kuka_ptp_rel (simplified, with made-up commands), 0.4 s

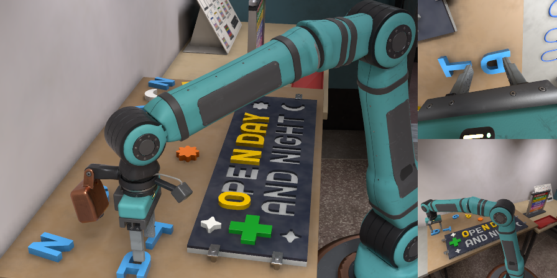R joints -37 12 92 0 77 41, 627 425 51, -1 0 -100, 7 100 0, 61. Base. Camera 419 1253 718, 9 -88 -47, -99 -10 0

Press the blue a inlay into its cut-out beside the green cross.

PTP_REL {A1 0.10, A2 0.66, A3 -0.43, A4 0.00, A5 -0.25, A6 -0.10}
